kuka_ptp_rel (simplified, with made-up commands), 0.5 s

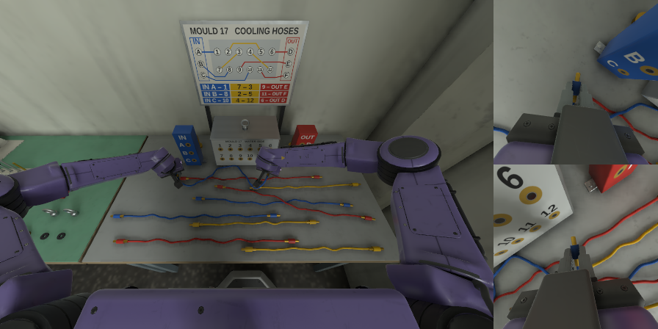R joints 97 23 59 94 48 74 -98, 567 -103 918, 39 -14 -91, -38 -93 -2, 15. L joints 102 56 52 101 47 61 -114, 566 326 911, 39 14 -91, 42 -91 4, 15. Torso joints 828. Base. Head 0 52. Camera 125 0 1537, 62 0 -79, 0 -100 0

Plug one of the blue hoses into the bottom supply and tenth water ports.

R: PTP_REL {A1 -2.91, A2 -8.01, A3 2.73, A4 -9.36, A5 3.99, A6 -5.80, A7 -14.87}
R: GRIP(0.0)
L: PTP_REL {A1 -1.39, A2 -6.27, A3 0.68, A4 -3.88, A5 5.93, A6 -6.74, A7 -13.93}
L: GRIP(0.0)
SET_torso({t1 -0.9})
